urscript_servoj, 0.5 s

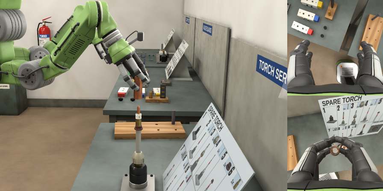R joints 37 -18 95 61 139 131 -144, 488 -476 1127, 50 -26 -82, -46 -89 0, 0, tips 18 -4 145, 18 5 145, -18 17 146, -18 -18 146. L joints 13 -21 94 64 61 -142 136, 535 273 1096, 46 0 -89, 0 -100 0, 126, tips 18 74 147, 18 -74 147, -18 -74 147, -18 74 147. Torso joints 709. Base. Camera 177 -1447 1363, 30 92 -26, 95 -31 1
servoj([0.6506, -0.3107, 1.6591, 1.0592, 2.4179, 2.2797, -2.5142]) # right
rq_move(255) # right
set_thumb([0.018, -0.004, 0.145]) # right
set_index([0.018, 0.005, 0.145]) # right
set_middle([-0.018, 0.017, 0.146]) # right
set_ring([-0.018, -0.018, 0.146]) # right
servoj([0.2232, -0.3698, 1.6351, 1.1205, 1.0712, -2.4697, 2.3661]) # left
rq_move(0) # left
set_thumb([0.018, 0.074, 0.147]) # left
set_index([0.018, -0.074, 0.147]) # left
set_middle([-0.018, -0.074, 0.147]) # left
set_ring([-0.018, 0.074, 0.147]) # left
set_torso([0.709])
set_base([0.000, 0.000, 0.0000])

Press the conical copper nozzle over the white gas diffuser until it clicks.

servoj([0.7185, -0.2784, 1.5650, 1.0733, 2.4632, 2.1857, -2.4429]) # right
rq_move(254) # right
set_thumb([0.018, 0.020, 0.129]) # right
set_index([0.018, -0.030, 0.119]) # right
set_middle([-0.018, -0.021, 0.122]) # right
set_ring([-0.018, 0.021, 0.123]) # right
servoj([0.2229, -0.3699, 1.6350, 1.1207, 1.0704, -2.4700, 2.3662]) # left
set_base([0.000, 0.000, 0.0006])
